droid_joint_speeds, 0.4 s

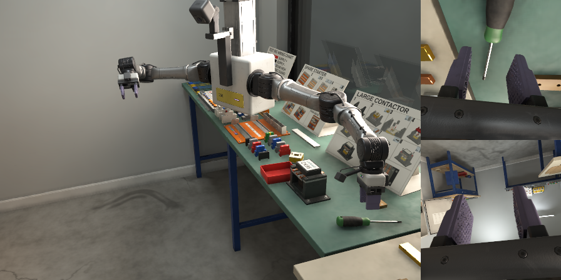R joints 84 58 -63 111 100 -62 -7, 535 -198 278, 38 66 -65, -86 50 0, 50. L joints 95 86 -104 37 98 -76 -91, 296 895 81, 10 11 -99, -65 -75 -15, 44. Torso joints 262. Base. Camera 1265 1391 763, -55 -73 -40, -78 62 -7

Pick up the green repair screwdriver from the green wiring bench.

[0.00, 0.00, 0.00, 0.00, 0.00, 0.00, 0.00, 0.47, -0.09, -0.02, -0.03, 0.04, 0.08, 0.08, 0.06, 0.53, 0.000, 0.000, 0.000, 0.000]
